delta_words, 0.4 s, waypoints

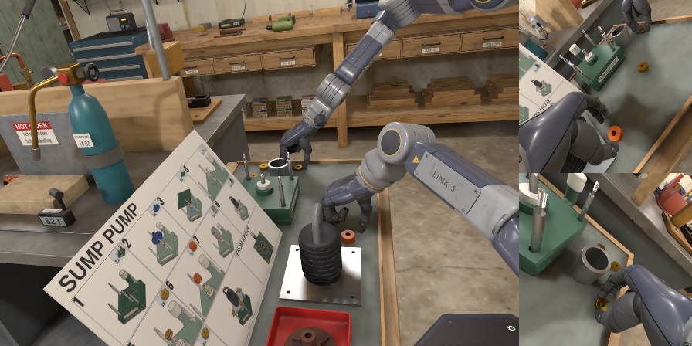R 31 522 947, 1 100 0, -97 1 23, 17, tips 14 28 125, 24 60 125, 6 61 125, -10 40 63, -21 40 57. L 109 495 620, 0 100 0, 83 0 -55, 41, tips 15 -19 124, 23 -75 125, 6 -75 125, -10 -40 66, -21 -39 60. Base. Camera 546, -7 49 87, 99 15 0

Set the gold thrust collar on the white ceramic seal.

R up 6 away 1 tipaway 0 close 15t502517495i499493498m500494497r500500496l500500497 L left 1 close 1t500500500i500501500m500500500r500501500l500500500 B500500500
